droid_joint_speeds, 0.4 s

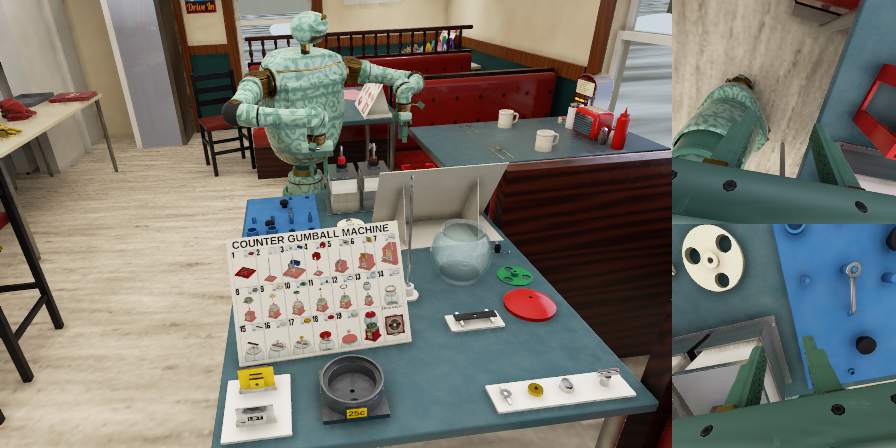R joints 89 48 -87 99 -130 104 48, 507 -244 168, 1 1 -100, -49 -87 -1, 38. L joints 74 60 -70 122 118 -117 -20, 413 265 179, 0 0 -100, 87 -49 0, 56. Torso joints 302. Base. Camera 1827 -1095 778, -73 51 -46, 59 81 -4

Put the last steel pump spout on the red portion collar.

[-0.30, 0.45, 0.00, -0.15, 0.08, -0.43, -0.41, 0.66, 0.00, 0.00, 0.00, 0.00, 0.00, 0.00, 0.00, 0.49, 0.000, 0.000, 0.000, 0.000]
